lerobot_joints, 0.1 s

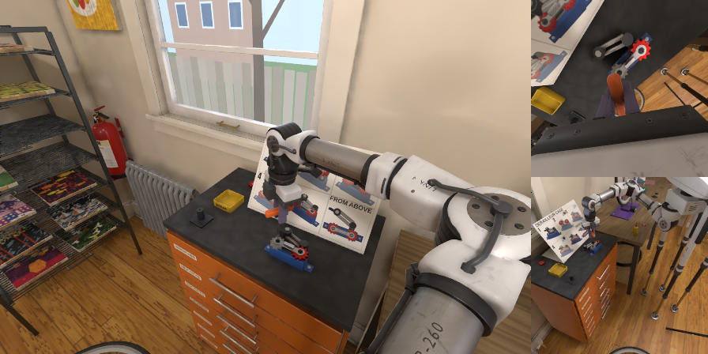R joints 64 110 -91 98 -70 85 106, 740 -119 150, 1 1 -100, -96 -29 -1, 15. Torso joints 688. Base. Head -8 33. Camera 258 -12 595, 83 -12 -55, -14 -99 0
{"j1.pos": 64.3, "j2.pos": 110.2, "j3.pos": -91.3, "j4.pos": 98.3, "j5.pos": -70.1, "j6.pos": 85.3, "j7.pos": 106.4, "grip.pos": 14, "t1.pos": 687.7, "forward.pos": 0.0, "left.pos": 0.0, "turn_left.pos": 0.0, "pan.pos": -7.9, "tilt.pos": 33.1}

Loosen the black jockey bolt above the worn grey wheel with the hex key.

{"j1.pos": 64.1, "j2.pos": 109.7, "j3.pos": -91.8, "j4.pos": 98.4, "j5.pos": -70.6, "j6.pos": 84.7, "j7.pos": 106.5, "grip.pos": 0, "t1.pos": 687.7, "forward.pos": -0.1, "left.pos": 0.0, "turn_left.pos": 0.0, "pan.pos": -7.9, "tilt.pos": 33.1}
